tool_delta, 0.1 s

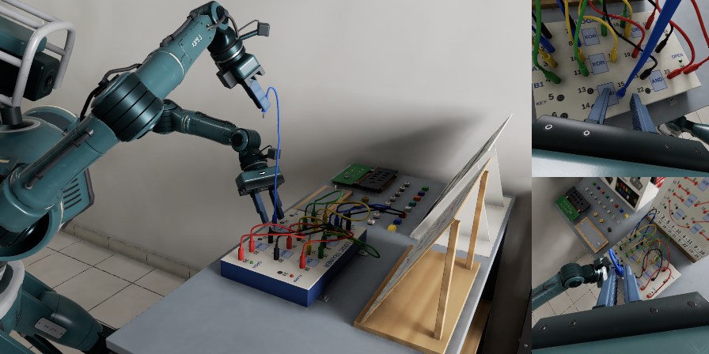R -8 228 1043, 49 82 28, 49 0 -87, 11. L 18 521 1089, 33 76 -56, -87 1 -50, 33. Base. Camera 600, 0 36 93, 100 0 0

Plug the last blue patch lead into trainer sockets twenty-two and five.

R500500500500500500489 L500500500500499500467 B500500500
